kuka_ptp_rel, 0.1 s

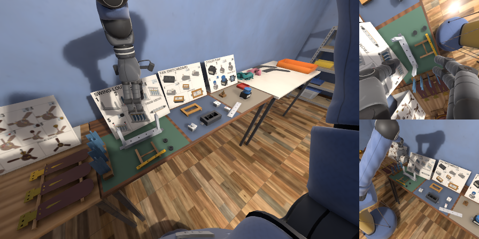R joints 145 14 -119 116 -53 42 19, 588 48 310, 0 -1 -100, -99 12 0, 83, tips 0 -59 177, 15 47 178, -15 47 178. Torso joints 566. Base. Camera 137 -22 589, 73 -17 -66, -23 -97 0

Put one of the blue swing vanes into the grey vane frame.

PTP_REL {A1 -0.07, A2 -1.70, A3 0.64, A4 0.32, A5 1.42, A6 -0.63, A7 -5.06}
GRIP(71.0)
SET_thumb({thumb_x 0.0, thumb_y 2.4, thumb_z 0.0})
